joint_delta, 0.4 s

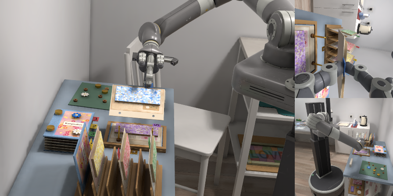R joints 44 80 60 105 -23 74 -139, 424 233 180, -55 77 -31, -21 23 95, 0, tips 0 -11 175, 30 95 176, 0 7 177, -30 95 177. Torso joints 830. Base. Camera -428 1441 866, 51 -73 -45, -79 -60 7

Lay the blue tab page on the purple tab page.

R504526476492498487496500t500525486i500500500m500461474r500500500 B500500500
